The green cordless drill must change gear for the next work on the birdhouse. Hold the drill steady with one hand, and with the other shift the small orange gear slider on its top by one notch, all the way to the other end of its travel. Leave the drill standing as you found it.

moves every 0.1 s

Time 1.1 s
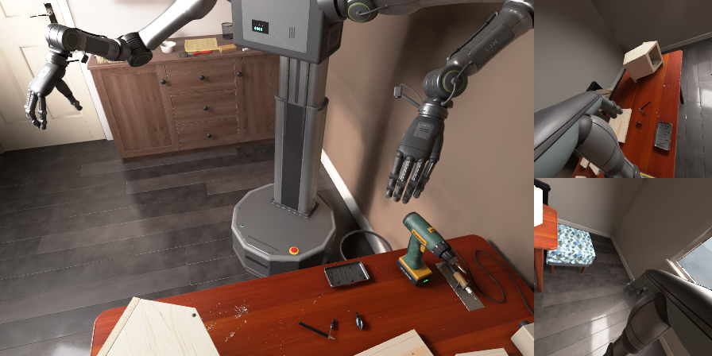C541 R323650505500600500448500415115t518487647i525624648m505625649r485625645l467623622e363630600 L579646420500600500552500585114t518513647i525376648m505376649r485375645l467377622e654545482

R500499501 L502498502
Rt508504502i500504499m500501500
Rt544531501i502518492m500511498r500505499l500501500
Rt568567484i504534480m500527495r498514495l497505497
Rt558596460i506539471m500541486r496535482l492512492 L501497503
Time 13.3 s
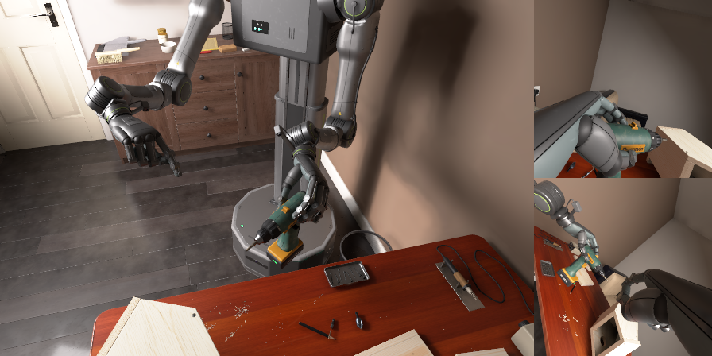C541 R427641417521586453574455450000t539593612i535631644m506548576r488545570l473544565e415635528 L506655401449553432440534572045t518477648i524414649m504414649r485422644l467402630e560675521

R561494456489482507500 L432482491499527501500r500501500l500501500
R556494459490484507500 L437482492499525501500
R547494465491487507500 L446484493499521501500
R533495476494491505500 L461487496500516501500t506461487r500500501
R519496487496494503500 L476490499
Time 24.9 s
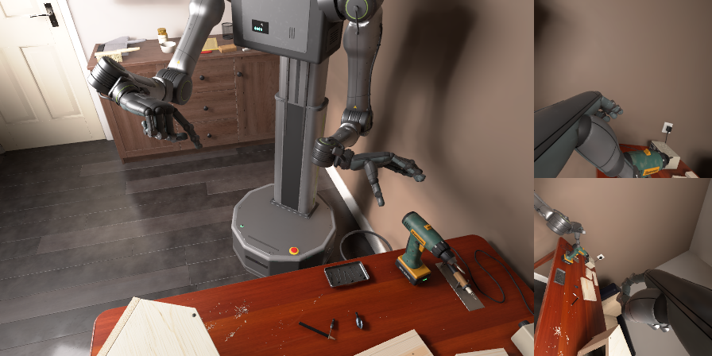C541 R435628425524581446587458474000t539593612i535631644m506548576r488545570l473544565e415634527 L590670438553544427416541464114t518513647i525376648m505376650r485375645l467377622e580675540

done
